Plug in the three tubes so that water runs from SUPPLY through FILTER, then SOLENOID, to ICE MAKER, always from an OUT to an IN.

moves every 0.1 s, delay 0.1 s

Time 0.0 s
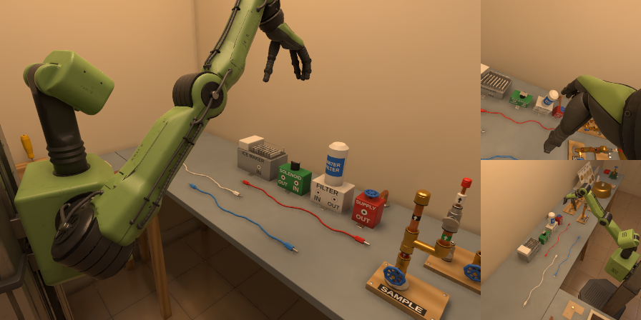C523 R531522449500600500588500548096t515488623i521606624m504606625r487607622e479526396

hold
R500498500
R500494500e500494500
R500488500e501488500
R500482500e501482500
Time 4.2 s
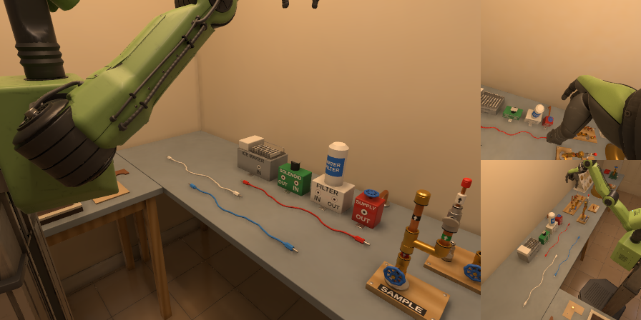C523 R541478446500600506589497545048t515503623i515588622m506543575r490540566e485483395

R544524479506505500500t500511484i501489488
R541527476506506500500t501511489i501490495
R539529473505506499500t501512495i501490499
R536531471503506499500t501510498i500495500
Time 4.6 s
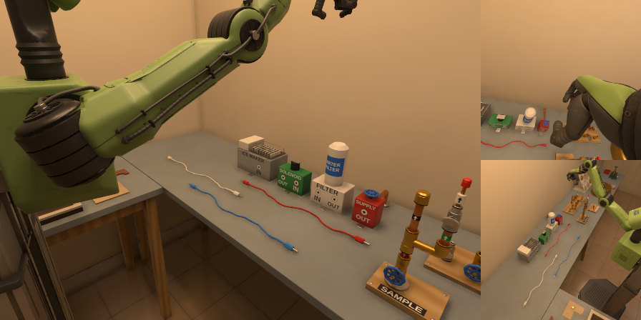C523 R561491436502599516593493537023t516520607i517571608m506543575r490540566e502502391

R534532469502506499500t500503499i500496500
R530533468502507498500
R526535466501507498500t500499500
R522537465500507498500t501502500
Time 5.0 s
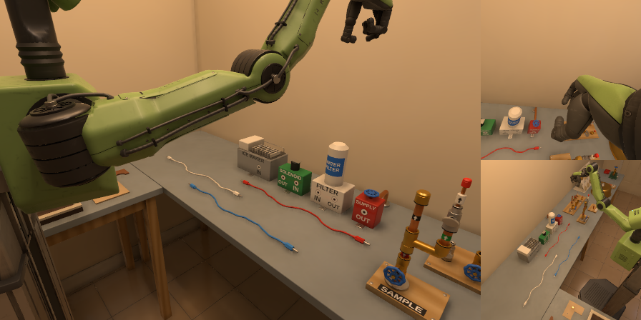C523 R574505422506598518596489528017t516523606i517568608m506543575r490540566e511519385

R519537464499507497500t501500500i500499499
R516537462498507497500t500505498i501494497m500500498r500500498
R512537461498507497500t500502500i500500499m499500500r500500499
R507538461497506496500i500502501
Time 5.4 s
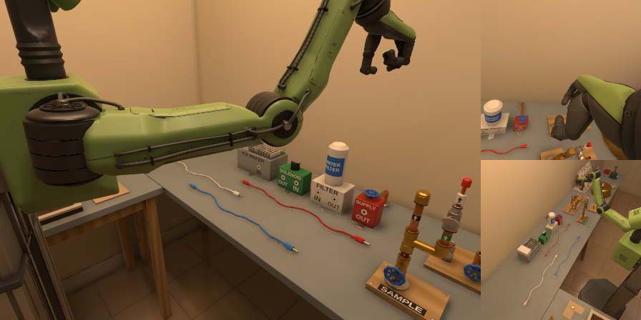C523 R580519409511598516597486519013t517526606i518564606m506543573r490540565e515533379

R503538461496506496500m500500501r500500501
R499538460495506496500
R495537460494506495500
R490536460492505495500
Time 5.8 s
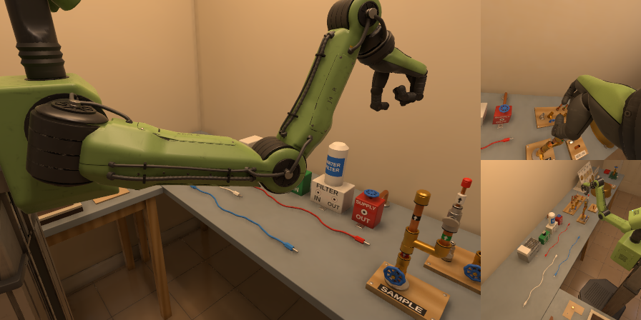C523 R581537390520598508597479511014t517527606i517568608m506543574r490540566e516558366

R486535461491504495500
R481534462490503494500
R476533463489503494500
R472531466489502495500
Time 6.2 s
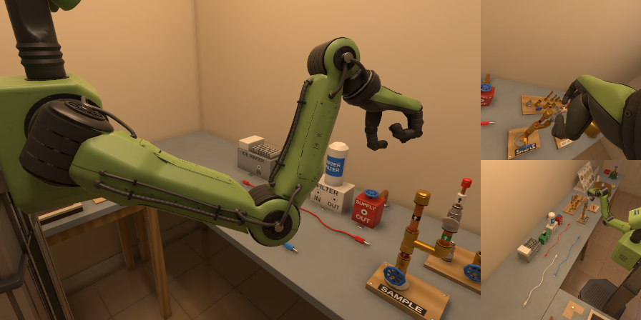C523 R574551373529596493596472509014t517527606i517568608m506543574r490540566e511576351

R471528471489501495500
R474523478490500496500
R479518484492499498500
R487511491
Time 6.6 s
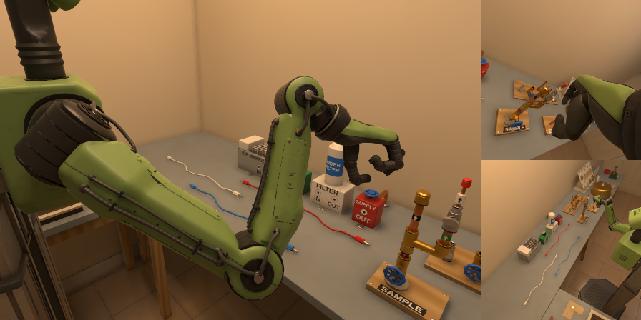C523 R563561363534592480594468513014t517527606i517568608m506543574r490540566e503587337

R494504497498500501500
R499501500
R500500501500500500500
hold
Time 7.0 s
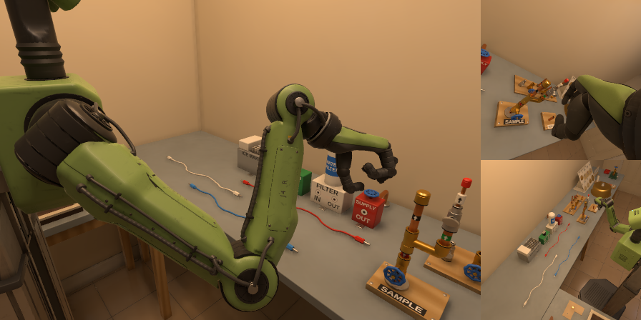C523 R561562362534592479594468514014t517527606i517568608m506543574r490540566e502588336

R500499500
B501500505
B502500516
B504500532
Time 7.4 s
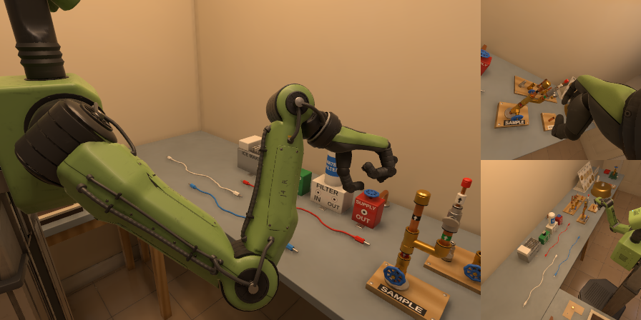C523 R562562365535592480594468516014t517527606i517568608m506543574r490540566e503587338

B506500546
R501500502 B508500558
R500500502 B509501567
B510501574
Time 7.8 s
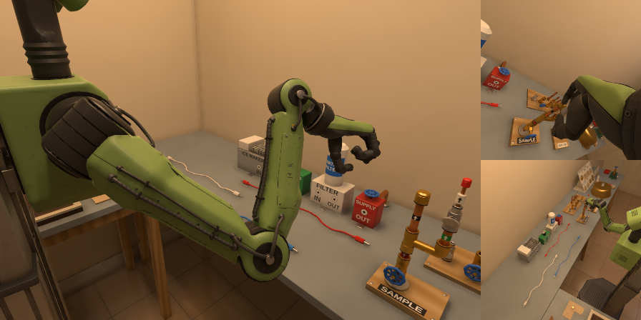C523 R564562392537592485590468530014t517527606i517568608m506543574r490540566e510587357

B510501575
R500500501500500500500 B510501574
B509501571
B508501564
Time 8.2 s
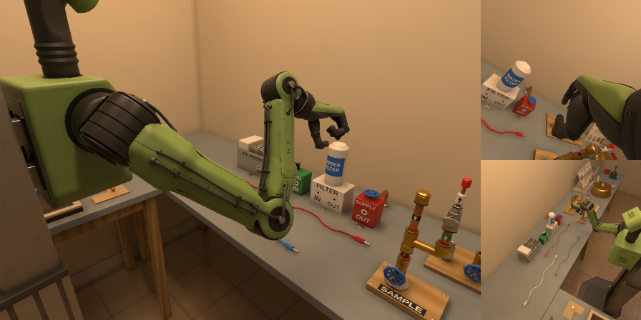C523 R561562426539592493582468547014t517527606i517568608m506543574r490540566e515587377

B507501553
B506500541
B504500527
R500500498 B502500512
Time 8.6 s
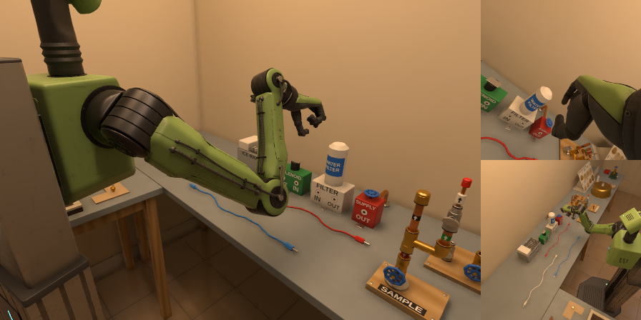C523 R554562452540592499574468559014t517527606i517568608m506543574r490540566e516587399

hold
R500499498500500500500
hold
hold
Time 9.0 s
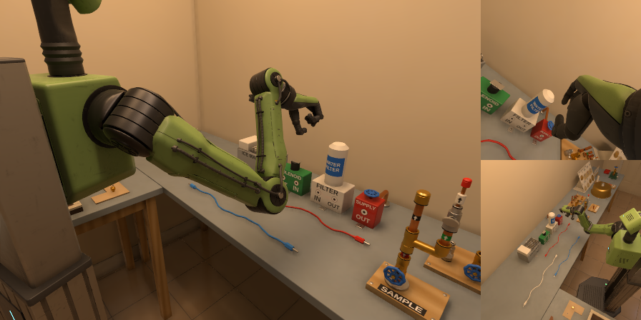C523 R554562451540592499574468559014t517527606i517568608m506543574r490540566e516587400

hold
R506509495496501500500
R513519489491501500500
R519529484489502500500
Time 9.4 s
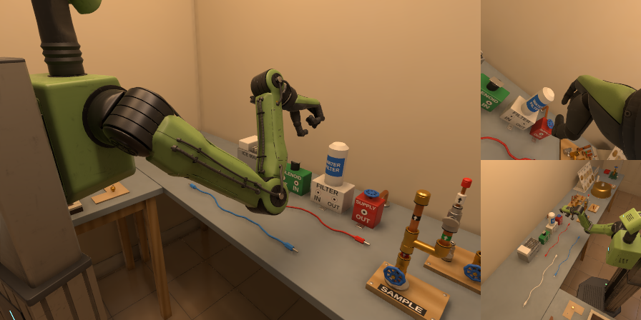C523 R557566449540591493575472560014t517527606i517568608m506543574r490540566e516588397

R522534481489503500500
R524538479489503499500
R525539479489502499500
R526539478489502499500
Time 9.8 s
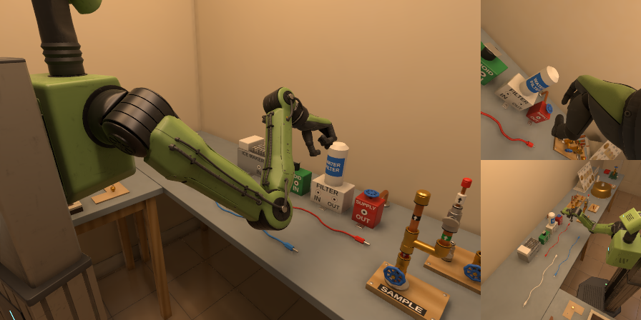C523 R566581440540589476577482561014t517527606i517568608m506543574r490540566e516591384

R526540478489502499500
R526540478490501500500
R525540479490501500500
R525540479491500501500
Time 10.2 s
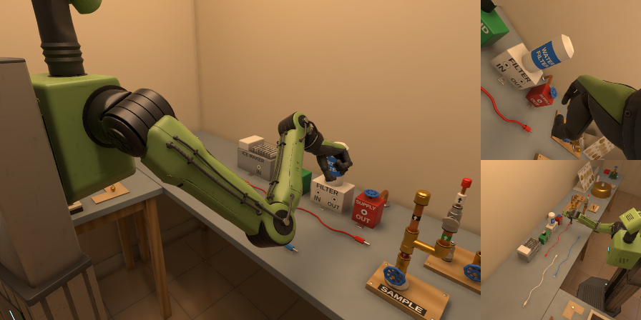C523 R576596431539584464578490562014t517527606i517568608m506543574r490540566e516592375

R525540479491500501500
R525541479491499502500
R524540479492499502500
R521536482493499502500
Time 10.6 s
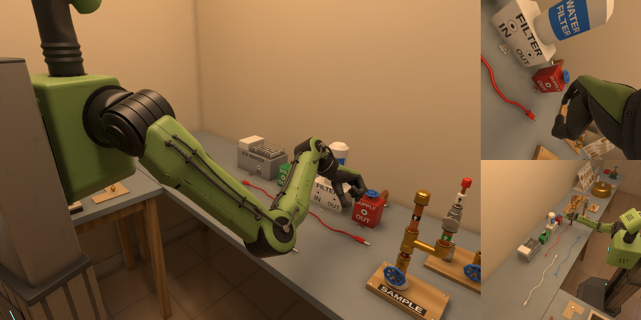C523 R588615421537579452578501563014t517527606i517568608m506543574r490540566e515593367

R517532485493498503500
R512525490494498503500
R508519493495498502500
R504510497
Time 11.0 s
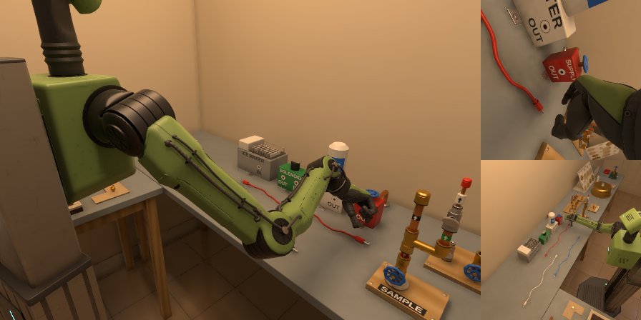C523 R594626416535576446576510564014t517527606i517568608m506543574r490540566e514593368

R501503499
R500500500500500500500
hold
R499501501
R498509503501500501500
R497518504501499502500
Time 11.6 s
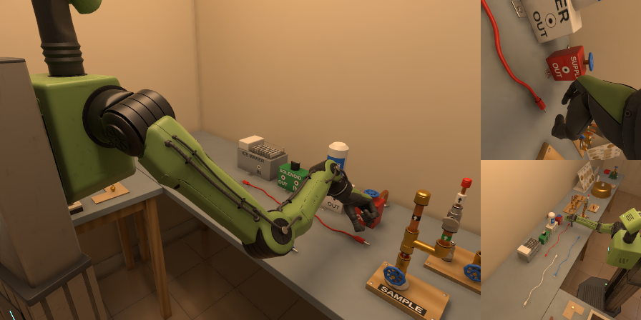C523 R594627415535576445576511564014t517527606i517568608m506543574r490540566e514594368

R496525504502498503500
R497526504
R498521503502499502500
R499514502
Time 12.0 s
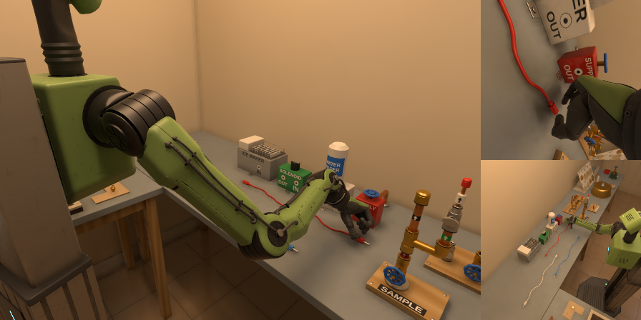C523 R592638417533579448574512566014t517527606i517568608m506543574r490540566e511597370

R499508501
hold
hold
R500502500
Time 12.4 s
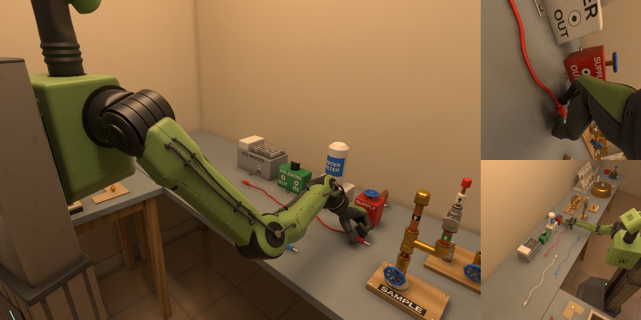C523 R592640417533579449574512567014t517527606i517567607m506543574r490540566e511597370

Rt500504500i500496500
Rt500505500i500495500
hold
Ri500495500
Ri500495500
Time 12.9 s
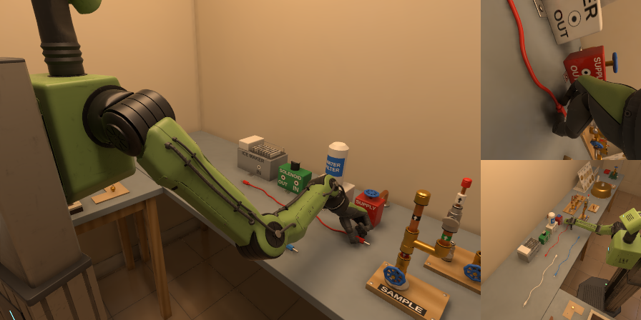C523 R593640418533579449574512567007t517531606i518563607m506543574r490540566e511597370

Rt500501500
Rt500502500i500495500
Rt500503500
Rt500499500i500500501
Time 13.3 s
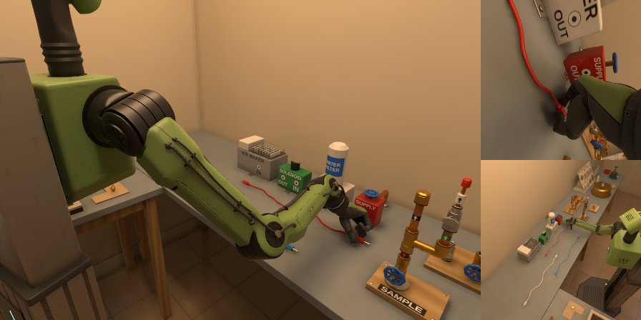C523 R592640418533579449574512567004t517533607i518559608m506543574r490540566e511597371

Rt501505497i501495497m500500499r500500499
Rt502511494i502490494m500500497r500500497
Rt502515492i503486492
R499501499m500500497r500500497
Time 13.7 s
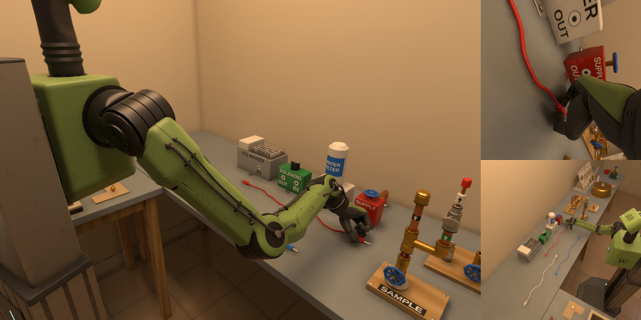C523 R592640418533579449574512567002t517533606i518559607m506543572r490540564e511597371

R499498499t502515492i503486493m500500497r500500497
R499494499m500500497r500500497
R500488500499500499500t501514493i502488494m500500497r500500497
R500483500499501499500t501509495i502492496m500500497r500500497
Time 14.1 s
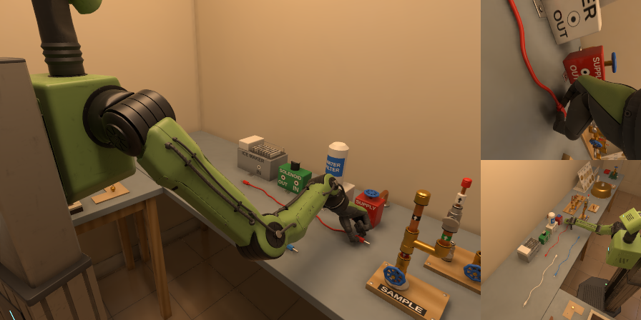C523 R592638417533579448574512566002t518533607i518558608m506543568r490540560e511597370

R500480500499501499500t500507496i501494497m500500497
R500480500499501499500m500500497r500501498
R500487500m500500497r500501498
Rm500501498
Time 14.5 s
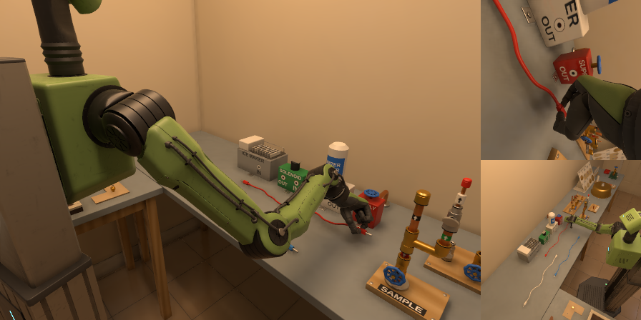C523 R592631417534578447575512565002t518533607i518558608m507543564r490541557e513595370

R500499500500500500500
Rm500501499r500502499
R500499500499499500500
R499497500494494501500
R499495501489490502500
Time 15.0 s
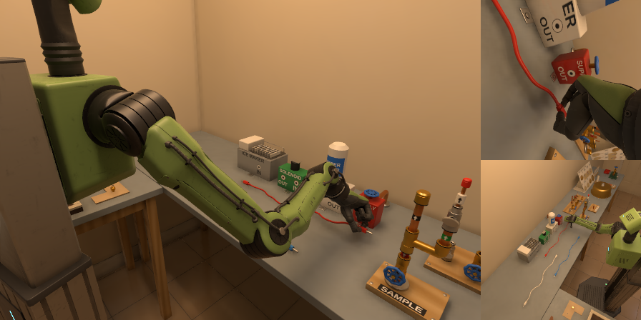C523 R592630417535577446574513566003t518533607i518558608m506545563r490543556e513595370

R498494502487487502500
R498495503486486502500
R498496502486486502500
R498497502486487503500
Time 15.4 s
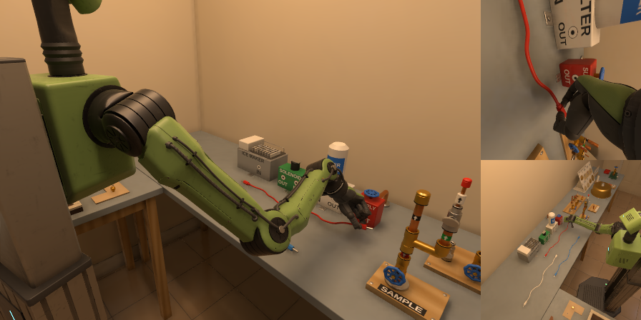C523 R592628418543567439560529575003t518533607i518558608m506545563r490543556e513595372

R497497503487487503500
R497497503487486503500
R497498503487486502500
R498498503487486502500
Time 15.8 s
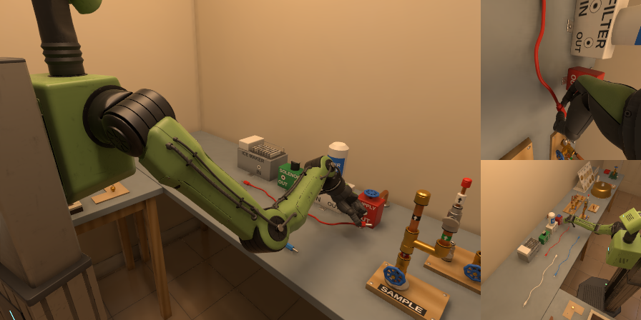C523 R591626419553556437543546577003t518533607i518558608m507545563r490543556e513595374

R498499503487486502500
R498499503487486503500
R497499503487486503500
R497499504487486502500
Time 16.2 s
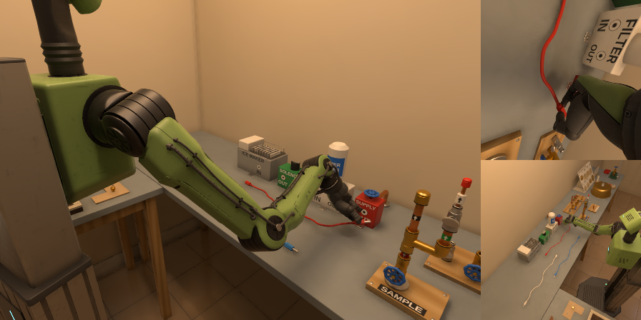C523 R591625420565546440523564574003t518533607i518558608m506545563r490543556e512596377

R498500504488485502500
R498500504488485502500
R498500504487485502500
R499500504487486503500
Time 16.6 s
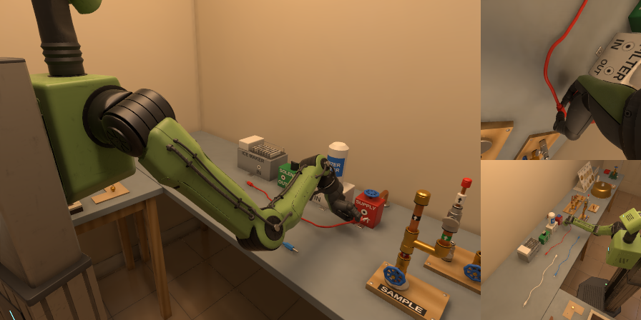C523 R591625422577538448506577564003t518533607i518558608m506545563r490543556e511597378

R499501504488486503500
R499501505488485502500
R499501505488485502500
R500502505488485502500
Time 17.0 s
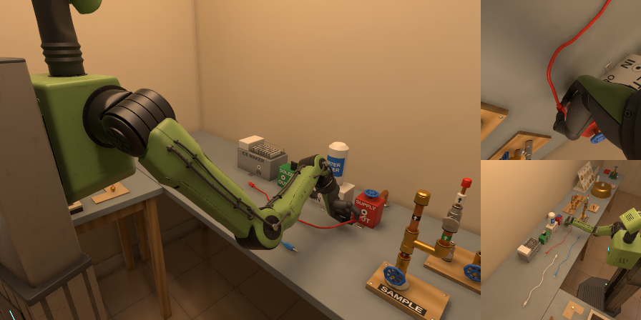C523 R591625424585532459491587549003t518533606i518558608m506545563r490543556e510598379

R501502506488485502500
R502503507489485502500
R504504508489485502500
R505506509489485502500
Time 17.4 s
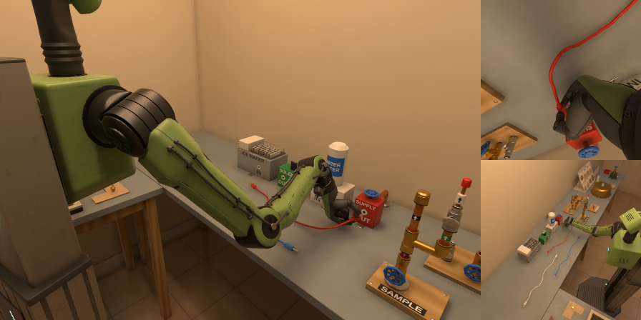C523 R592626428592530474479593530003t518533606i518558608m506545563r490543556e509598382

R507506511493489502500
R509507511497494502500
R506504507
R502502503
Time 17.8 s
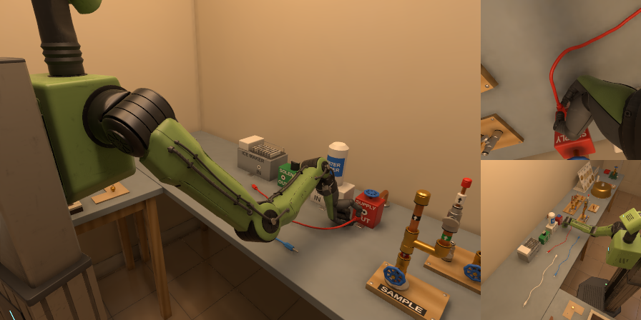C523 R595629432593531482473594522003t518533606i518558608m506545563r490543556e510597386

hold
hold
R502499503500494497500
R504499505499490494500
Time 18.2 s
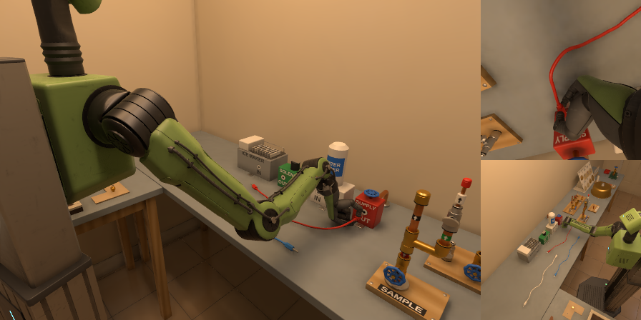C523 R596629433594529485474594521003t518533606i518558608m506545563r490543556e510597386

R505500504500492496500
R504500504
R504500504
R504500504
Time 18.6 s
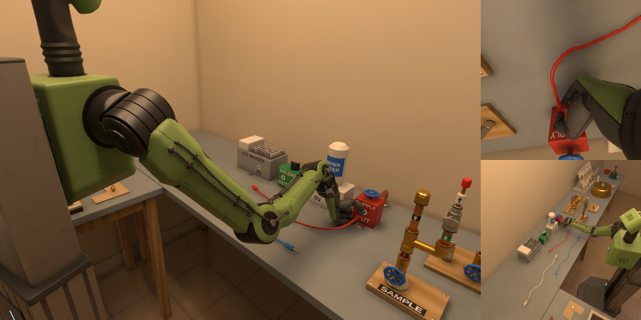C523 R598629434596526491476595519003t518533606i518558608m506545563r490543556e510598385

hold
hold
hold
R500500501t500511495i502490494m500500501
R501500502t501516491i503485490
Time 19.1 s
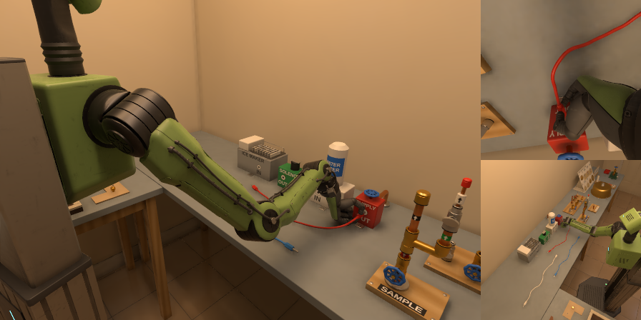C523 R598629435596526491476595519003t518533606i518558608m506545563r490543556e510597386

hold
R502499502t502519489i504482489m500500499
R503500503t502522487i503480486
R504500503t502525483i504477483
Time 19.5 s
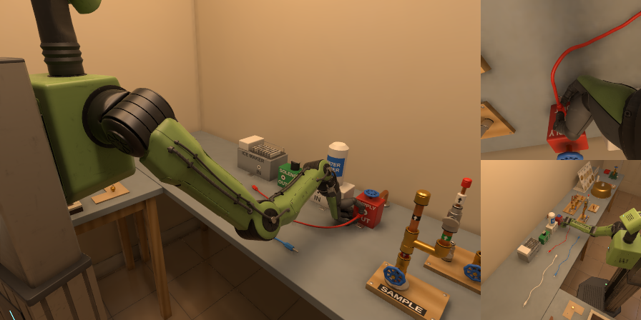C523 R599629435596526491476595519003t518533607i519558608m506545563r490543556e510597387

R504499504501500500500t503528480i506475480
R505499504t503531477i506473477
R505499504t504533473i507471474
R505499504
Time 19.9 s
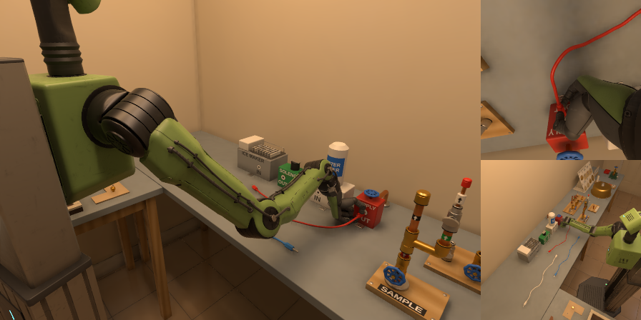C523 R600629436596526491476595520002t518534607i519559608m507545563r490543556e511596388

R505499504i507470473
R505499505t504530474
R505500505500500500500
hold
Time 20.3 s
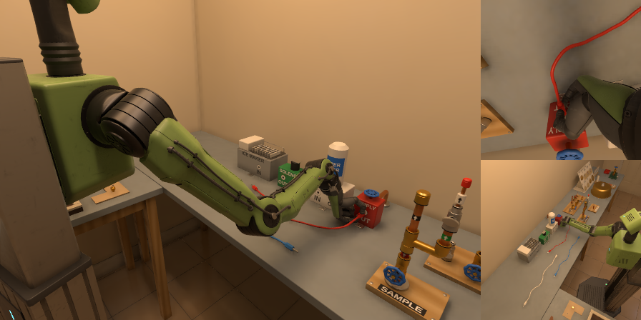C523 R600628437596527491476595520001t520537606i519561607m507545563r490543556e511596389

hold
R503500502t502528478i507469475
R501500501t500515491i503482491
R499501499500501500500t500499500i500499500
R498501497501507503500t500499500i500502500
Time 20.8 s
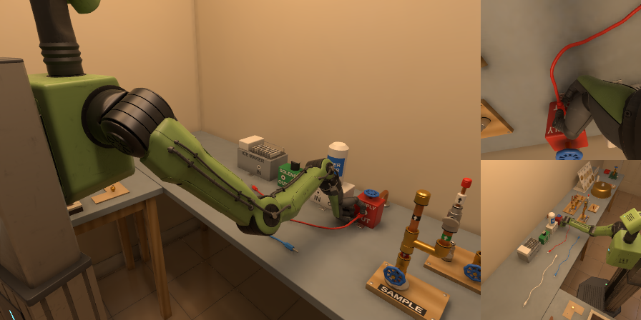C523 R600628437596527491475595520001t521536607i518560608m507545563r490543556e511596389

R499501497502513507500t500498499i500504499
R500501497502516509500t501497499i500505500
R500501497502516509500t499494499i499504500m500499503r500499503
R500500497502516508500t498494500i499501500m500499507r500499505
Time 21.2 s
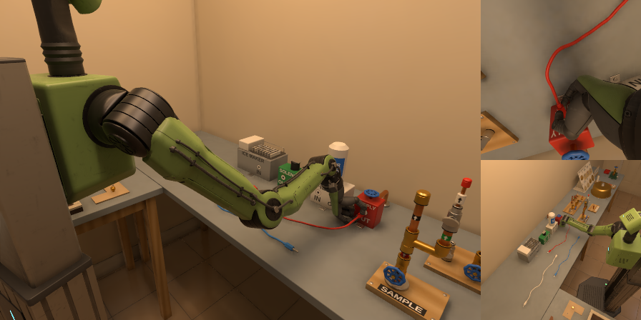C523 R600629435590536476470591528007t521532606i518564607m507545563r490543556e514591396

R500500498502515508500t497497500i499500500m500499509r500499505
R497500497501509505500r500497505
R495500496500504501500m500500505r500498506
Rr500498506
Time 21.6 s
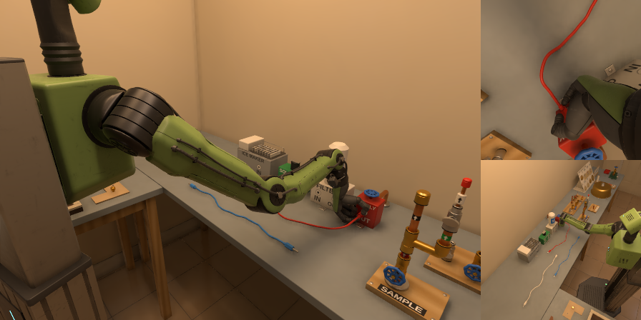C523 R598630434581545462468588535011t518528606i518565607m507543572r490540562e515588399

Rr500501503
Rr500501501
hold
Rt500504500i501496500
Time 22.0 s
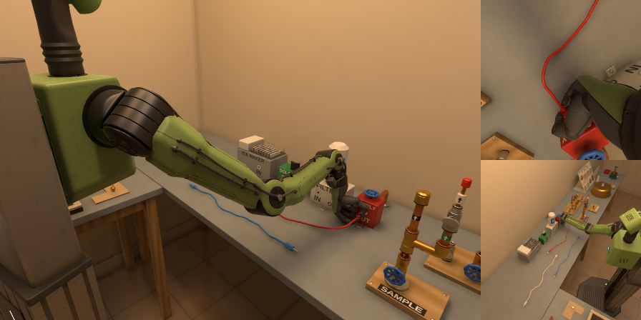C523 R598630433581544462468588535011t518528606i518565607m507543574r490540566e515588399

R500500499
Rt500504500i501495500
Rt500503500i500495500
hold
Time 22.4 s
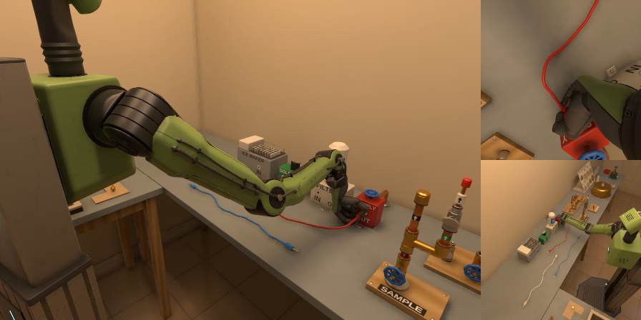C523 R598630433581544462468588535004t518532606i519560608m507543574r490540566e515589399

Rt500502500i500495500
Rt500502500i501495500
Rt500503500i500501500
Rt500504498i501495497r500500499
